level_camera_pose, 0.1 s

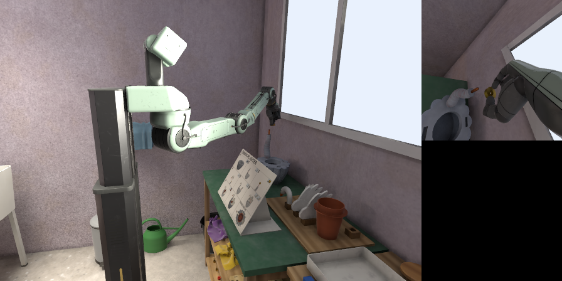R 411 268 1527, 22 97 3, 40 -12 91, 13, tips 22 34 129, 24 77 130, 8 54 76, -13 52 68. Base. Camera 637, 0 24 97, 100 0 0
R603567632522597503540488591013t500500500i500500500m500500500r500500500 B500500500

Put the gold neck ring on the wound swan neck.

R600571636523597501545488589000t501504498i501494497
